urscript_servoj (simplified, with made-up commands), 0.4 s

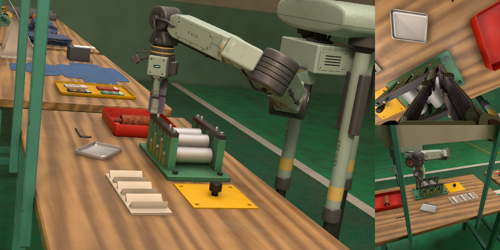R joints -55 106 70 115 66 101 -31, 626 -41 132, 0 0 -100, -55 -83 0, 6. Torso joints 617. Base. Camera 1220 1562 474, -39 -90 -22, -92 37 13
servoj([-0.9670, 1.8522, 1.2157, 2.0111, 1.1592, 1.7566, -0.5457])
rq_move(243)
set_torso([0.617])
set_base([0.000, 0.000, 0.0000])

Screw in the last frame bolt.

servoj([-0.9633, 1.8388, 1.2119, 2.0138, 1.1697, 1.7634, 0.4095])
rq_move(240)
set_base([0.000, 0.000, 0.0003])
